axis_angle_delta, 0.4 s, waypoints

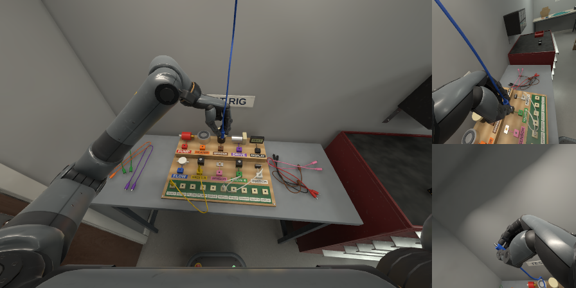R 473 -23 824, 20 91 -37, 98 -21 1, 7, tips 16 33 123, 24 58 124, 6 56 125, -14 43 56. L 465 -18 321, -27 -21 -94, -58 81 -2, 1, tips 16 -35 123, 24 -58 125, 6 -48 122, -13 -40 60. Base. Head 0 49. Camera 129 0 642, 66 0 -75, 0 -100 0

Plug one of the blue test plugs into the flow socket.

right position: -1.8 -3.1 -4.0; rotation: -0.68 -0.16 0.72 14.9; gripper: 0.0; thumb: 0.1 1.2 -0.4; index: 0.0 -0.7 -0.3; middle: 0.0 -0.6 -0.3; ring: 0.0 0.0 0.0
left position: 1.5 3.1 4.1; rotation: -0.39 -0.91 -0.14 6.3; gripper: 0.0; thumb: 0.2 -1.1 -0.4; index: -0.1 1.3 -0.5; middle: 0.0 0.0 0.0; ring: 0.0 -0.1 -0.2
base: 0.0 0.0 0.0
head: -0.3 -0.2
